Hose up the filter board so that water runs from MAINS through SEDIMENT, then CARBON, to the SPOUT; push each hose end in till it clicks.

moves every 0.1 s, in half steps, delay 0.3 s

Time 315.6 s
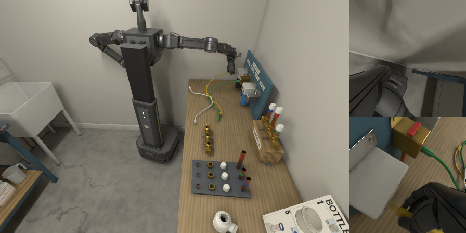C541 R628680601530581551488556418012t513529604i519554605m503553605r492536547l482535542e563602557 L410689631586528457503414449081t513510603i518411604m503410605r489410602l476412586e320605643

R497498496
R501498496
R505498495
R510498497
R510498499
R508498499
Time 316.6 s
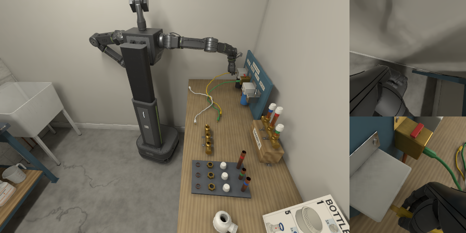C541 R630680600530581551488556418012t513529604i519554605m503553605r492536547l482535542e563602558 L410689632586528457503414449081t513510603i518411604m503410605r489410602l476412586e320605643

R500498498
R502498500500502498500
R506498499500504498500
R508498499
R510498497i498482492m501483491
R510498497
R510498497
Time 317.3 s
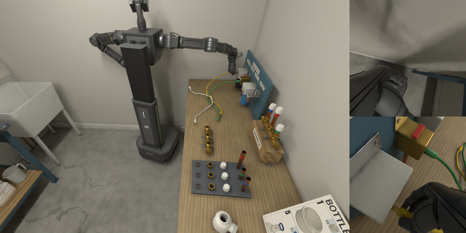C541 R631680600531581551487556418012t512529603i519553605m503553605r492536547l482535542e563603559 L410689631586528457503414449081t513510603i518411604m503410605r489410602l476412586e320605643

hold
hold
R506498499
hold
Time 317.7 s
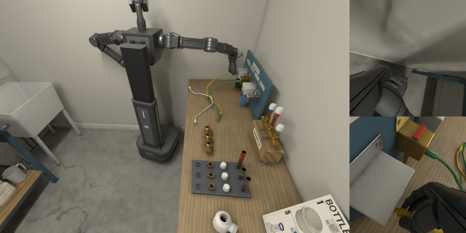C541 R632680600531581550487556418012t511530603i519553605m504554605r492536547l482535542e563603560 L409689631586528457503414449081t513510603i518411604m503410605r489410602l476412586e320605643

hold
R498498498t505523490i498487495m500487494
R498498500t502508498i499495499m500495499
Rt500499500i500501500m500501500
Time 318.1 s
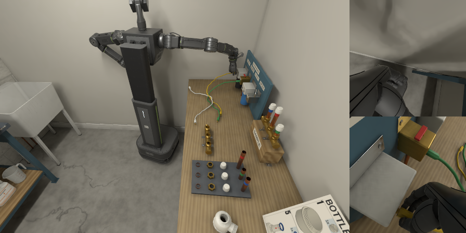C541 R633680600531581550487556418012t511530603i520553605m504554605r492536547l482535542e563603560 L410689631586528457503414449081t513510603i518411604m503410605r489410602l476412586e320605643

R496500503t500499500m500501500
R491504507500500502500t500499500i500502500m500501500
R488510512501502506500i500499500m500499500
R482516517501504510500t500498500i500501500m500501500
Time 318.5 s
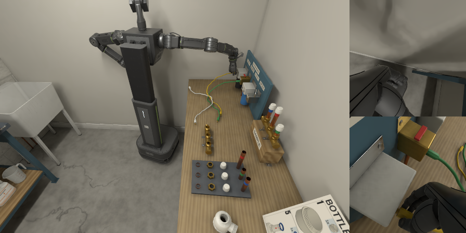C541 R633680600531581550487556418015t511528604i519555605m504556606r492536547l482535542e563603560 L410689631586528457503414449081t513510603i518411604m503410605r489410602l476412586e320605643

R482516517503504510500m500501499
R486512512t500497500r500500501l500500501
Rt501497500i500499500m500499500l500499503
Ri500499500m501499500r500498505l501497503
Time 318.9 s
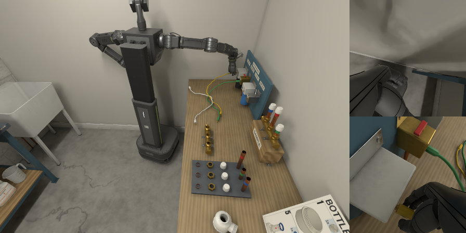C541 R631682602529581550484556419017t511527604i519556605m504556606r492536547l482535542e564604562 L410689631586528457503414449081t513510603i518411604m503410605r489410602l476412586e320605643

Rt501501501i500497500r500498507l501498507
Rt501503501i500495500m501495500
Rt501504500i500495500
Rt501505500i500495500m500495500l500500501
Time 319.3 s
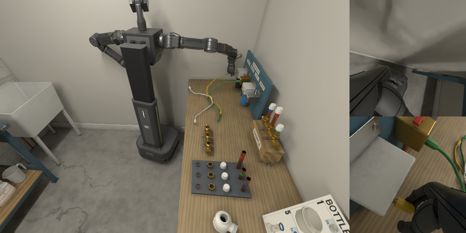C541 R630683603528581551482557420020t512524604i519556605m505556605r492534550l482533545e564605563 L410689631586528457503414449081t513510603i518411604m503410605r489410602l476412586e320605643

Rt500505500i500494500m500495500
Rt500504500i500499500m500495500
Rt500505500i500500499m500495500
Rt500505500m500495500
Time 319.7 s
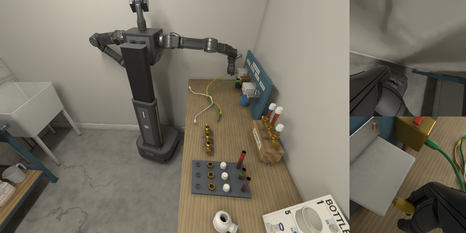C541 R630683603528581551482557420011t513528604i520551606m505551605r492534555l482533550e564605563 L410689632586528457503414449081t513510603i518411604m503410605r489410602l476412586e320605643

Rt500505500m500495500
Rt500504498i500497499m500498499
Rt502518491i498489496m499493495r500500499l500500498
Rt505534479i496479492m498484489r500500497
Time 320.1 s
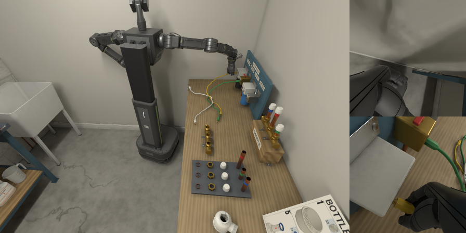C541 R630683603528581551482557420002t513534605i520551605m506545605r492534555l482533550e564605563 L410689631586528457503414449081t513510603i518411604m503410605r489410602l476412586e320605643

Rt507540468i495475488m497478485l501500498
Rm498482487l501500498
Rt506535471m499487491r500500498
Rt505530478i495481491m499491495r500500498l500500498
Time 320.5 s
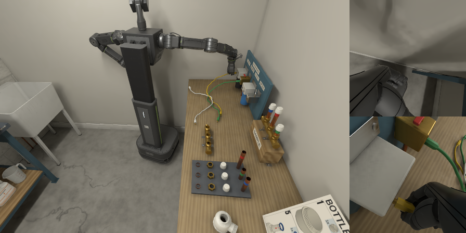C541 R630683603528581551482557420000t514542601i521547604m505538601r492534553l482533548e564605563 L410689631586528457503414449081t513510603i518411604m503410605r489410602l476412586e320605643

Rt504525484i496484493m499494497r500500498l500500498
Rr500500498
Rr500500498l500501498
R499496496t504529479i495482491m499492495r500500498
Rt505532475i494480490m499490493
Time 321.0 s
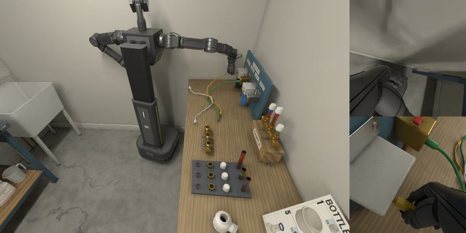C541 R630683604528581551482557420000t514542601i522547605m505535600r492534550l482533545e564605563 L410689632586528457503414449081t513510603i518411604m503410605r489410602l476412586e320605643

Rr500500498l500501499
R499496496i496479489r500501498
Rt507535471i495477488m499488492l500501499
hold
Rm499489492r499501498
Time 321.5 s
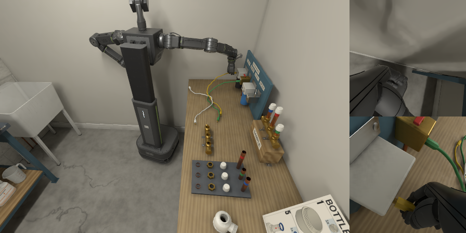C541 R630683603528581551482557419000t513543601i520547604m504535599r492535549l482534544e564605563 L410689632586528457503414449081t513510603i518411604m503410605r489410602l476412586e320605643

R500498498500504498500
R504498499499508494500
R508500499499510492500
R514500496
R519500495499506496500
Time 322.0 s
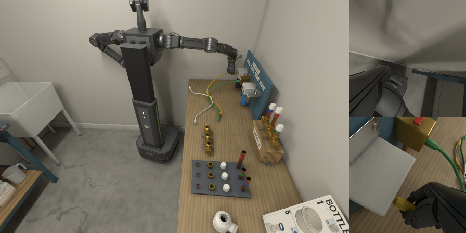C541 R630683603529581551482557420000t513543601i520547604m504534599r491536548l482535543e564605563 L410689632586528457503414449081t513510603i518411604m503410605r489410602l476412586e320605643

R525500492
R527500492
R529500490
R527500490
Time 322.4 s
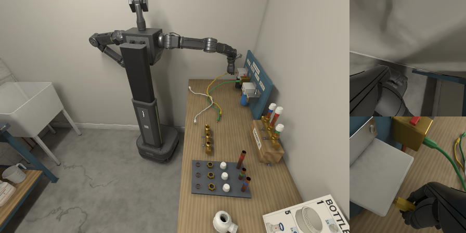C541 R631683604533581549480557420000t513543601i520547604m504534599r491536547l482535543e564605564 L409689632586528457503414449081t513510603i518411604m503410605r489410602l476412586e320605643

hold
R521500489
hold
hold
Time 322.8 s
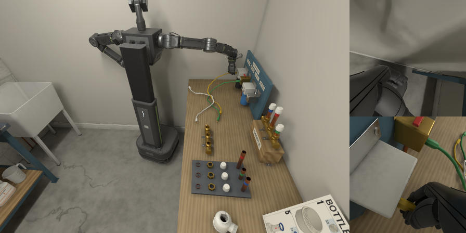C541 R633683604534581549480557420000t512543601i520547604m504534599r491536547l482535543e564606567 L409689632586528457502414449081t513510603i518411604m503410605r489410602l476412586e320605643

R513500490t508533472i495478488m499490493
R502500490t505522484i497486493m500498498r500499501l500500501
R495500491t502496499i499502499m501515505r500498505l501498503
R489500492t500476504i501514501m501525507r500499505l500499504
R489498492t500472504i501515501m501526507r500499504l500499503
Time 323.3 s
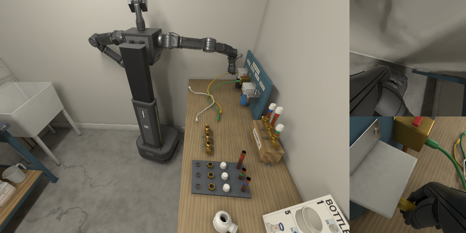C541 R633683604534580549480557420000t512543601i520547604m504534598r491536547l482535543e564606566 L409689632586528457502414449081t513510603i518411604m503410605r489410602l476412586e320605643

R491496493t499476504m501522505r500500503
R493496497t500489501m500508501r500500503l500500501
Rt500498500i500501500l500500501
Rl500500501
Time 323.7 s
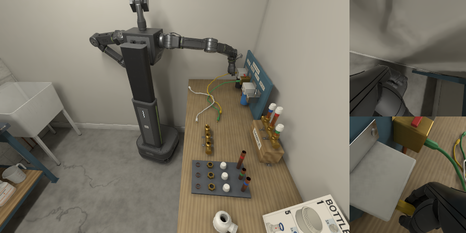C541 R632684602534580549480557420025t513522604i520560605m505557605r491534552l482533547e564605563 L410689631586528457503414449081t513510603i518411604m503410605r489410602l476412586e320605643

Rr500499501l500500501
Rl501500501
hold
Rl501500501 L498496498
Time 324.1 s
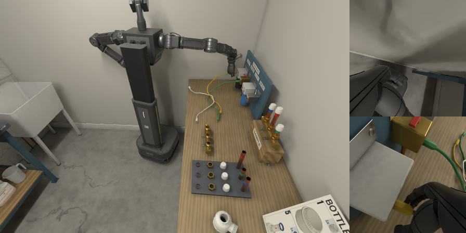C541 R631683603534581549480557420034t513516604i520562605m505562605r491534555l481533548e564605563 L410689632586528457503414449081t513510603i518411604m503410605r489410602l476412586e320605643

Re501494506 L498490498e500490500
R498500500e501486510 L498480498e500480500
Re500480516 L498470498e500470498
R498500498e501476520 L498462498e500462498
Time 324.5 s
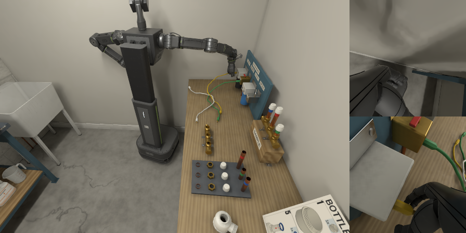C541 R631683603534581549480557420034t513517604i520562605m505562605r491533556l482533549e564605563 L410689632586528457503414449081t513510603i518411604m503410605r489410602l476412586e320605643

Re499476522 L498456498e500456498
R498498498e499476522 L498454498e500454498
Re499478522 L498456498e500456500
Re499482520 L498462498e500462500
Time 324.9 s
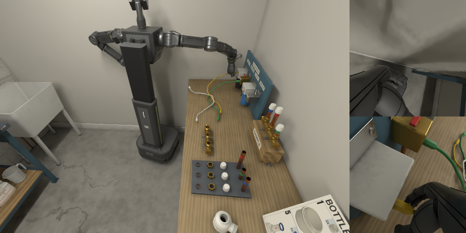C541 R631683603534580549480557420034t513517604i520562605m505562605r491533556l482533549e564601566 L410684632586528457503414449081t513510603i518411604m503410605r489410602l476412586e320599643

R498496498e498486514 L498472498e500472500
Le500484500
hold
hold
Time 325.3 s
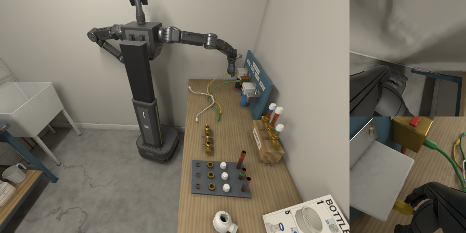C541 R631683603533580549480557420034t513517604i520562605m505562605r491533556l482533549e564598569 L410677631586528457503414449081t513510603i518411604m503410605r489410602l476412586e320593643

hold
hold
hold
Re497512492
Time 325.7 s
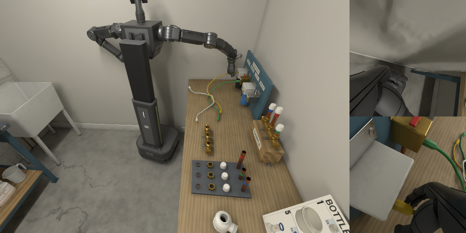C541 R631683603534581549480557420034t513517604i520562605m505562605r491533556l482533549e564598570 L410676631586528457503414449081t513510603i518411604m503410605r489410602l476412586e320592643

Re494520487 L498498498
hold
Re494524487
Re494524489
Re492528487
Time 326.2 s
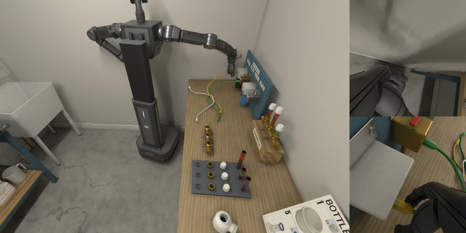C541 R631683603533581549480557420033t513517604i520562605m505562605r491533556l482533549e563600568 L410676631586528457503414449081t513510603i518411604m503410605r489410602l476412586e320592643

Re492528487
Re490528489
Re491530491
Re489530492
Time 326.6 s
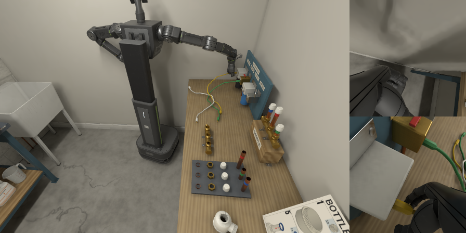C541 R631683603533581549480557420033t513517604i520562605m505562605r491533556l482533549e562604566 L410676632586528457503414449081t513510603i518411604m503410605r489410602l476412586e320592643

R499492494
R499482490
R495464481
R488446472
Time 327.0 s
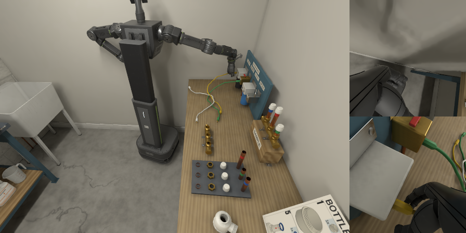C541 R631683603533581549480557420033t513517604i520562605m505562605r491533556l482533549e560608565 L410676631586528457503414449081t513510603i518411604m503410605r489410602l476412586e320592643

R479424465 L498500498
R469410468
R450398475498498500500
R429398486496492501500
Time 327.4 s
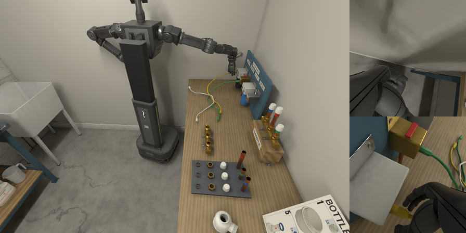C541 R630676599534580549480557420033t513517604i520562605m505562605r491533556l482533549e561602558 L410676631586528457503414449081t513510603i518411604m503410605r489410602l476412586e320592643

R414414495486478502500
R410436503477464506500
R412456509471452506500
R415468513469446507500
